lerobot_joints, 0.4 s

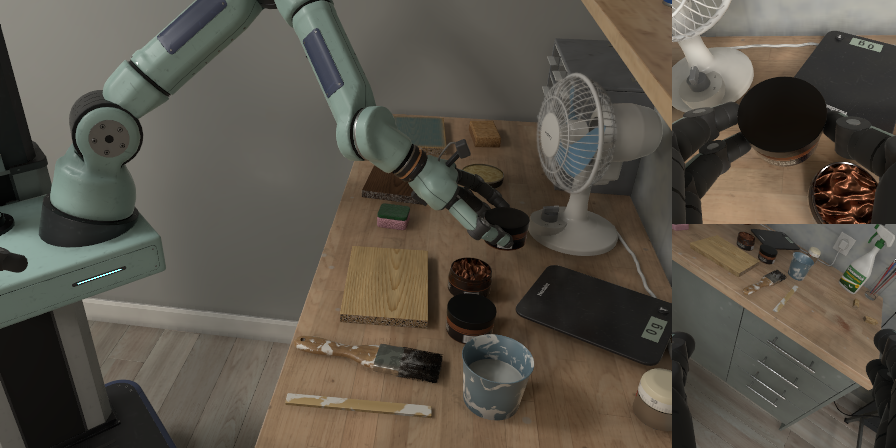R joints -3 2 1 141 74 38 -75, 473 -34 235, 42 78 -46, 90 -31 30, 152, tips 0 -92 177, 15 90 178, -15 90 178. L joints 77 30 52 113 62 -52 37, 570 715 100, 52 63 -57, 78 -63 0, 65, tips 0 44 176, 15 -46 178, -15 -41 178. Torso joints 524. Camera 1181 -50 670, -70 49 -52, 57 82 0
{"right_j1.pos": -3.2, "right_j2.pos": 1.8, "right_j3.pos": 1.3, "right_j4.pos": 140.8, "right_j5.pos": 74.3, "right_j6.pos": 38.1, "right_j7.pos": -74.7, "right_grip.pos": 100, "right_thumb_x.pos": 0.0, "right_thumb_y.pos": -91.8, "right_thumb_z.pos": 176.7, "right_index_x.pos": 15.2, "right_index_y.pos": 90.1, "right_index_z.pos": 178.2, "right_middle_x.pos": -15.2, "right_middle_y.pos": 90.1, "right_middle_z.pos": 178.2, "left_j1.pos": 77.5, "left_j2.pos": 29.5, "left_j3.pos": 51.5, "left_j4.pos": 113.0, "left_j5.pos": 61.5, "left_j6.pos": -52.0, "left_j7.pos": 36.8, "left_grip.pos": 43, "left_thumb_x.pos": 0.0, "left_thumb_y.pos": 44.1, "left_thumb_z.pos": 176.3, "left_index_x.pos": 15.2, "left_index_y.pos": -45.8, "left_index_z.pos": 177.9, "left_middle_x.pos": -15.2, "left_middle_y.pos": -41.1, "left_middle_z.pos": 177.7, "t1.pos": 523.8}

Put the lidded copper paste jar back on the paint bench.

{"right_j1.pos": -3.3, "right_j2.pos": 1.9, "right_j3.pos": 1.4, "right_j4.pos": 140.8, "right_j5.pos": 74.6, "right_j6.pos": 37.9, "right_j7.pos": -74.7, "right_grip.pos": 100, "right_thumb_x.pos": 0.0, "right_thumb_y.pos": -91.7, "right_thumb_z.pos": 176.7, "right_index_x.pos": 15.2, "right_index_y.pos": 90.1, "right_index_z.pos": 178.2, "right_middle_x.pos": -15.2, "right_middle_y.pos": 90.1, "right_middle_z.pos": 178.2, "left_j1.pos": 85.1, "left_j2.pos": 26.9, "left_j3.pos": 52.7, "left_j4.pos": 124.0, "left_j5.pos": 54.6, "left_j6.pos": -56.4, "left_j7.pos": 49.7, "left_grip.pos": 33, "left_thumb_x.pos": 0.0, "left_thumb_y.pos": 30.5, "left_thumb_z.pos": 174.3, "left_index_x.pos": 15.2, "left_index_y.pos": -31.4, "left_index_z.pos": 176.0, "left_middle_x.pos": -15.2, "left_middle_y.pos": -32.2, "left_middle_z.pos": 176.5, "t1.pos": 523.8}
